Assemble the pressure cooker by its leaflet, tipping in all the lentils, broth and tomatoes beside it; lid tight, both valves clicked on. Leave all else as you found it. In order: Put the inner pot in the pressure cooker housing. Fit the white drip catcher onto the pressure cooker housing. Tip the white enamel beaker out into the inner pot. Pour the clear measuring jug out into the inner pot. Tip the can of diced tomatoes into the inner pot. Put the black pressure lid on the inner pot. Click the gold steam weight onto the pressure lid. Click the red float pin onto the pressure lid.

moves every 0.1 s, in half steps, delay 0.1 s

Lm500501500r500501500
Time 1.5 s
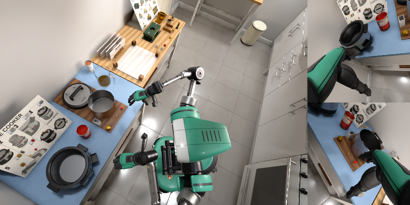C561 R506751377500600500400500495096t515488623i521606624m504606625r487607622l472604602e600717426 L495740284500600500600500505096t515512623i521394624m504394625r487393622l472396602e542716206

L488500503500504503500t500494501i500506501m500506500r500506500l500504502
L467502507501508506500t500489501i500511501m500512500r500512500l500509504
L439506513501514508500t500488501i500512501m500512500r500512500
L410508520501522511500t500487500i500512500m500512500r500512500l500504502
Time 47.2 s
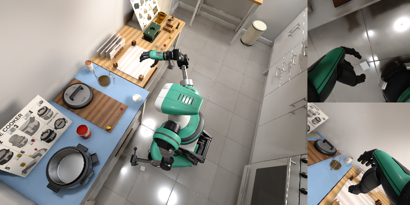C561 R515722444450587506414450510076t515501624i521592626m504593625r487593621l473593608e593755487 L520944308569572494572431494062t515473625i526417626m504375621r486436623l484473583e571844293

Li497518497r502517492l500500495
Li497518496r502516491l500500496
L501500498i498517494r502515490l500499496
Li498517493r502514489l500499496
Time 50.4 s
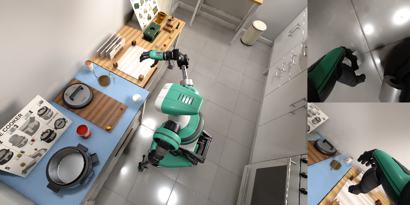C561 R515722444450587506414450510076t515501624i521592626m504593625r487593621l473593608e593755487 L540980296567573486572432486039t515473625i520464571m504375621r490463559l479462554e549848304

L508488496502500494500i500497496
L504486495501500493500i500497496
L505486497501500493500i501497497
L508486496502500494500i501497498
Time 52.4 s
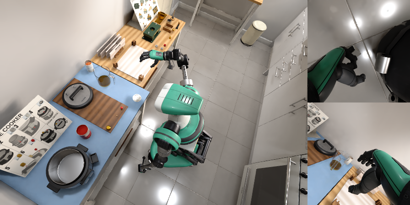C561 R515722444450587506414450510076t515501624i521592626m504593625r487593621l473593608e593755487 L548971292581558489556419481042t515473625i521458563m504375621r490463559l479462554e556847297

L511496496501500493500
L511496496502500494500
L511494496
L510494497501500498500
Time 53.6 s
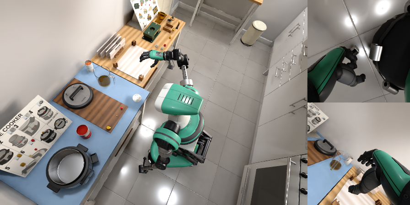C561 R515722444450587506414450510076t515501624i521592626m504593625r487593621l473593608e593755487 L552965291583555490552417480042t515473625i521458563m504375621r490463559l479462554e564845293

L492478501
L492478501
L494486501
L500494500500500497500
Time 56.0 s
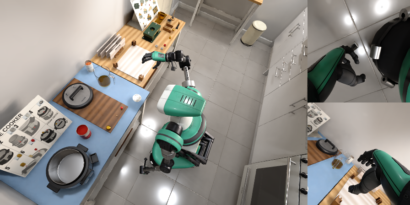C561 R527722437450587506414450510076t515501624i521592626m504593625r487593621l473593608e605754480 L562960285584553489551416480064t515473625i521431608m504357612r488425610l479462554e578844284

Li500496504r500488503 B441503500
Li500496504r500492503 B440504500
Li500496504r500494503 B442504500
Li500496504r500494502 B448503500
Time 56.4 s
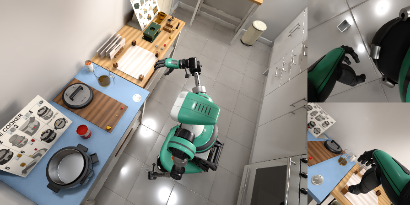C561 R547722426450587506414450510076t515501624i521592626m504593625r487593621l473593608e627755467 L581960273584554489551416480066t515473625i521427613m504357612r488413614l479462554e600844271

Li500496503r500494502 B457502500
Li500495503r500494502 B469502500
Li500495503r500495502 B483501500
Li500495503r500495502
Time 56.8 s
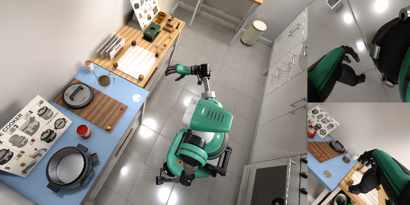C561 R561721418450586506414450510076t515501624i521592626m504593625r487593621l473593608e639755460 L595960265584554490551417480069t515473625i521421617m504357612r488405617l479462554e612844264

Li500495503r500495501
Li500495502r499494501
Li500495502r499494501
Li500495502r500494500
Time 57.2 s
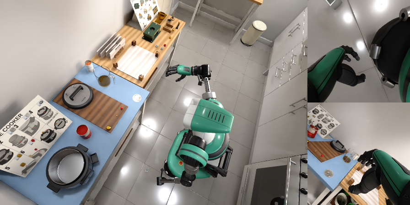C561 R561722418450587506414450510076t515501624i521592626m504593625r487593621l473593608e639755460 L596960265584554489551416480073t515473625i521413621m504357612r487396619l479462554e612844264

L500500500i500495501r500494500
Li500494501r500494500
Li500494501r500495500
Li500495501r500494499
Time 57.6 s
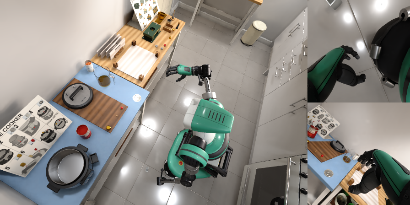C561 R561722418450587506414450510076t515501624i521592626m504593625r487593621l473593608e639755460 L596961265584554489551416480076t515473625i521407623m504357612r487389619l479462554e612844264

Li500495500r500494499
L496500502499500504500i500494500
L488500508501498511500i500494500
L478502515501498521500i500495500
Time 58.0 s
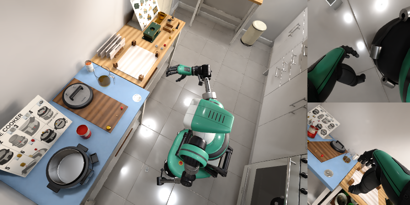C561 R561722418450587506414450510076t515501624i521592626m504593625r487593621l473593608e639755460 L595961265583555489553417480080t515473625i522399623m504357612r487382618l479462554e613843264

L468502521502496530500i500494499
L464502525501496534500i500494499
L460504527501496537500i500494499
L455506533501496537500i501494498e520494501
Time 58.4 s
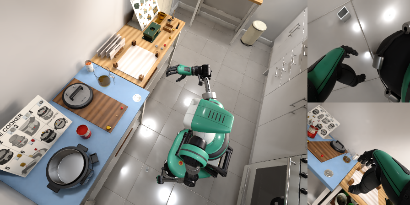C561 R561722418450587506414450510076t515501624i521592626m504593625r487593621l473593608e639755460 L587962271569572492570432481084t515473625i522391622m504357612r487382618l479462554e620842265

L452510541501496534500i501493497e508500503
L451514545499498530500e494506508
L454518548498498522500e481510511
L455518546498500516500e472514519
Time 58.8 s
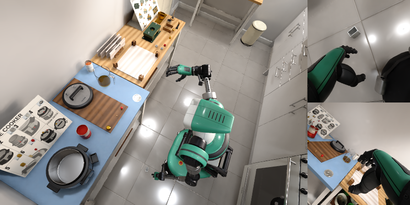C561 R561722418450587506414450510076t515501624i521592626m504593625r487593621l473593608e639755460 L575965281549587494586451483088t515473625i523383619m504357612r487382618l479462554e619843266

L458520546497500513500e470516525
L465522541498500512500e466514524
L478528528e461514520
L488524516e469510513
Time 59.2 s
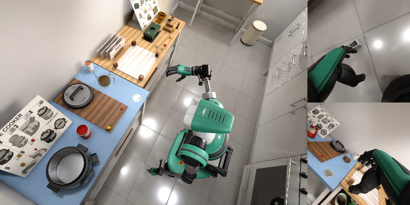C561 R561722418450587506414450510076t515501624i521592626m504593625r487593621l473593608e639755460 L568971289542591493589457483088t515473625i523383619m504357612r487382618l479462554e612846271

L495512506499500502500e485504506
hold
hold
hold
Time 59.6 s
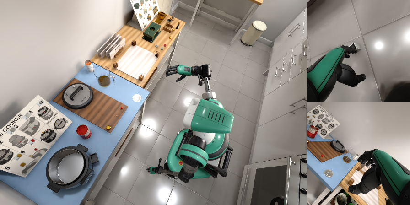C561 R561722418450587506414450510076t515501624i521592626m504593625r487593621l473593608e639755460 L567972290541591492589458484088t515473625i523383619m504357612r487382618l479462554e610847272

hold
hold
L502504501
L502508501500500503500
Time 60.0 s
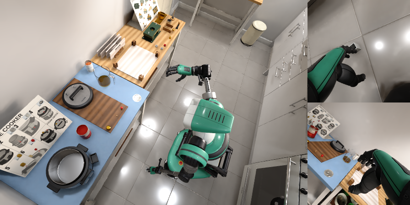C561 R561722418450587506414450510076t515501624i521592626m504593625r487593621l473593608e639755460 L567973290541591492589458484088t515473625i523383619m504357612r487382618l479462554e609847272

L502510501
L502510501500500503500
L499510502502500504500
L499510502
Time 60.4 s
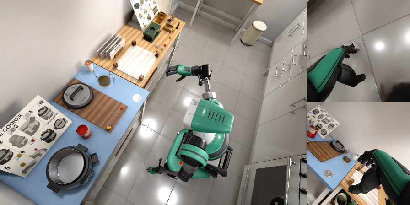C561 R561722418450587506414450510076t515501624i521592626m504593625r487593621l473593608e639755460 L567975291539592493590460483088t515473625i523383619m504357612r487382618l479462554e608848274

L498510499
L500510500
L498510499
L500508500
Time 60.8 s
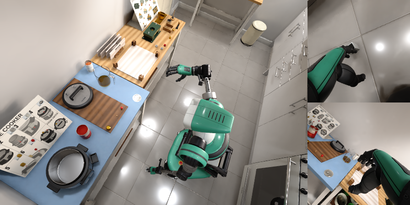C561 R561722418450587506414450510076t515501624i521592626m504593625r487593621l473593608e639755460 L567977291539592493590461483088t515473625i523383619m504357612r487382618l479462554e605848276

L498508499
L497508500
L499508502
L499506502
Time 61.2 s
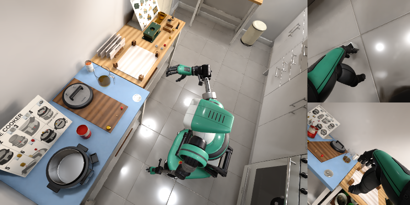C561 R561722418450587506414450510076t515501624i521592626m504593625r487593621l473593608e639755460 L567979291539592493590461483088t515473625i523383619m504357612r487382618l479462554e602849278

L499506502
L500508500
L499508502
L498506499
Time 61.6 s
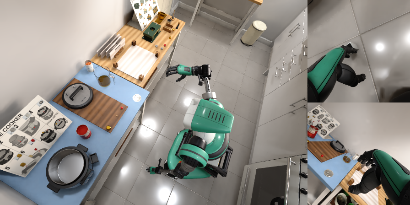C561 R561722418450587506414450510076t515501624i521592626m504593625r487593621l473593608e639755460 L566981291539592493590461483088t515473625i523383619m504357612r487382618l479462554e599849280

hold
hold
Lm500503502
Lm500508505
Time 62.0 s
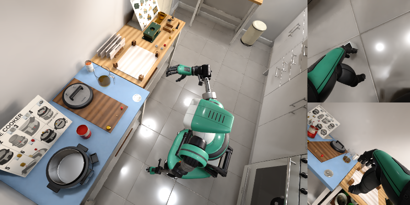C561 R561722418450587506414450510076t515501624i521592626m504593625r487593621l473593608e639755460 L566982291539592493590461483087t515473625i523383619m504359613r487382618l479462554e598849280

hold
hold
Lr499499500
Lm501504503r499499499
Li499499500m501505504r499498499
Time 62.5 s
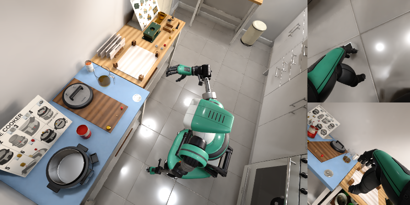C561 R561722418450587506414450510076t515501624i521592626m504593625r487593621l473593608e639755460 L566981291539592493590461483085t515473625i523383619m504364616r486382618l479462554e598849280

Li499500500m501506504r499498498
Lm501507504r500497498
Li500498499r500496498
Li500495497m500506503r501496498
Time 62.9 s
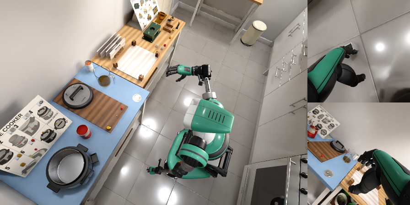C561 R561722418450587506414450510076t515501624i521592626m504593625r487593621l473593608e639755460 L566981291538592493591461483082t515473625i522386621m505366617r486382617l479462554e598849280

Li501492496r501496499
L502498501i502493496m498506502
L500490503i502493496r502498500
L502482501i502493496m497506503r502500500
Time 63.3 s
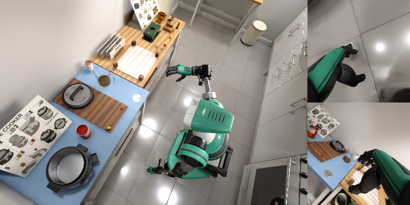C561 R561722418450587506414450510076t515501624i521592626m504593625r487593621l473593608e639755460 L566981291538592493591461483084t515473625i522383619m505365616r486380617l479462554e600849279

L500476500i501493496m496505504r501501500
L498476499i501493495m496504504r500501499
L498476499i500495497m497505505r499499498
L500478500i499496498m500506506r498496496
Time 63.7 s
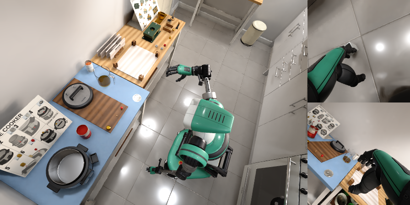C561 R561722418450587506414450510076t515501624i521592626m504593625r487593621l473593608e639755460 L566976291539592493590461483086t515473625i523380617m501364616r487385619l479462554e607848275

L500486500m503507506r498493495
Li498500500m506510506r498490495
Li498502501m507505502r499492497
Li498504502m508501499r500496500
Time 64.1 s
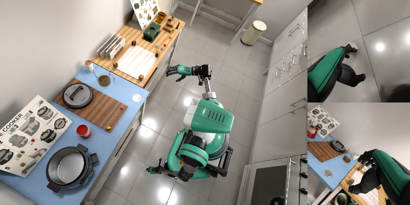C561 R561722418450587506414450510076t515501624i521592626m504593625r487593621l473593608e639755460 L566974291539592493590461483086t515473625i522382618m504363617r486381616l479462554e609847273

Li499503502m504499498r501500502
Li501501501m499499498r502503503
Li502499500m495501500r501504502
Li501498499m495502501
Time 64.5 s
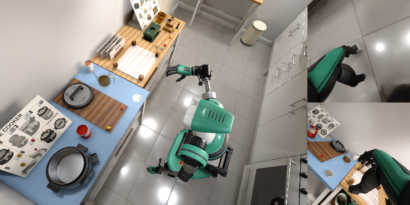C561 R561722418450587506414450510076t515501624i521592626m504593625r487593621l473593608e639755460 L566974291539592493590461483084t515473625i521385620m508363615r487381618l479462554e609847273

hold
Li500498499r499499499
hold
L492498497503504500500
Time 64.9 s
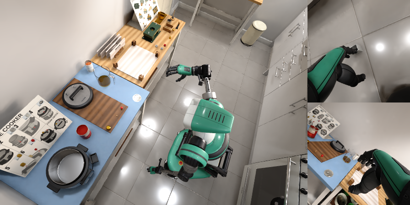C561 R561722418450587506414450510076t515501624i521592626m504593625r487593621l473593608e639755460 L566974291539592493590461483084t515473625i522383619m504365616r486382617l479462554e609847273

L486494492507508501500
L477488487511510499500
L468482482515512497500
L453468478518516497500
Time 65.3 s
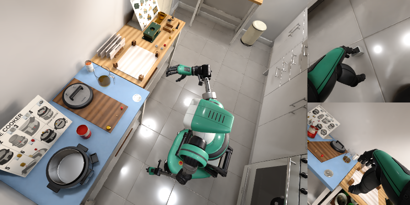C561 R561722418450587506414450510076t515501624i521592626m504593625r487593621l473593608e639755460 L561971288540592498588462472084t515473625i522383619m504365616r486381617l479462554e601845265

L446454475518518497500
L439438480514514496500
L440428488511512493500
L444424494506508492500
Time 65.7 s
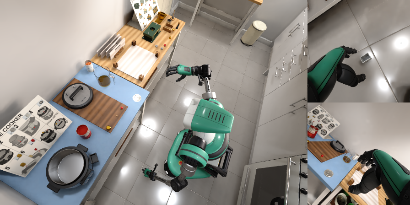C561 R561722418450587506414450510076t515501624i521592626m504593625r487593621l473593608e639755460 L548958284543590502583462459084t515473625i522383619m504365616r486381617l479462554e591837253

L447422496502506494500
L450420498499504494500
L453418501497502495500
L455418502494500495500
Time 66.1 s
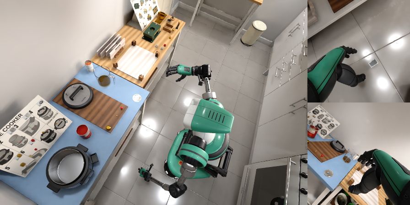C561 R561722418450587506414450510076t515501624i521592626m504593625r487593621l473593608e639755460 L539943284546589500581459458084t515473625i522383619m504365616r486381617l479462554e586829244

L458418502494500495500e471456469
L460416502494498495500
L462414503494498495500
L466414504491498495500
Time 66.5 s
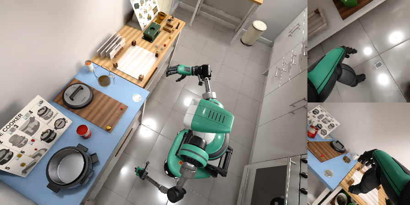C561 R561722418450587506414450510076t515501624i521592626m504593625r487593621l473593608e639755460 L530925284548587495580454461084t515473625i522383619m504365616r486381617l479462554e580819237

L466414504491496495500
L469412503491496495500
L469412503491496495500
L470412502490496497500
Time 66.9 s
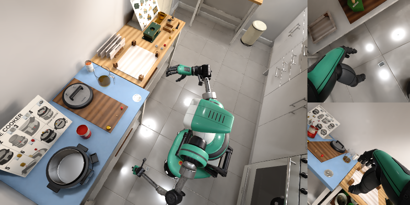C561 R561722418450587506414450510076t515501624i521592626m504593625r487593621l473593608e639755460 L523906285551586490579449467084t515473625i522383619m504365616r486381617l479462554e575810233

L472410500490496497500
L473410502490496497500
L476410501490496497500
L478410498491496498500
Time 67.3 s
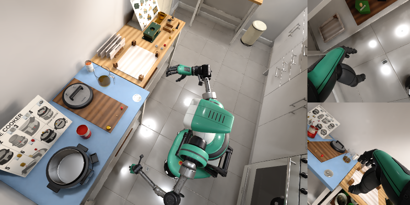C561 R561722418450587506414450510076t515501624i521592626m504593625r487593621l473593608e639755460 L517884285552584485580446474084t515473625i522383619m504365616r486381617l479462554e569800231

L480408497491496498500
L483408496491496498500
L481408495491496498500
L485410493491496498500
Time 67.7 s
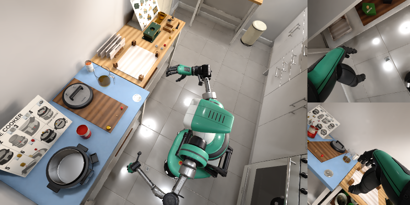C561 R561722418450587506414450510076t515501624i521592626m504593625r487593621l473593608e639755460 L513864283553582481580444480084t515473625i522383619m504365616r486381617l479462554e565787230

L486408492493496499500
L492408491493496499500
L493408487494496501500
L492408484494498501500
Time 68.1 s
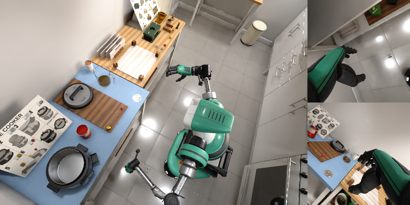C561 R561722418450587506414450510076t515501624i521592626m504593625r487593621l473593608e639755460 L510845281553582479581444486084t515473625i522383619m504365616r486381617l479462554e566787230

L494410482496498499500
L497408482496498499500
L499408479496498502500
L502410476498500503500
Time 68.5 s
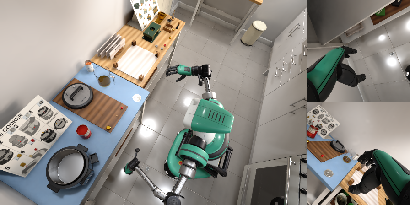C561 R561722418450587506414450510076t515501624i521592626m504593625r487593621l473593608e639755460 L509825277552582477583445488084t515473625i522383619m504365616r486381617l479462554e566787230

L504412473500500503500
L508412471500500503500
L508414471502500504500e498486499
L510424472502502504500e506474492
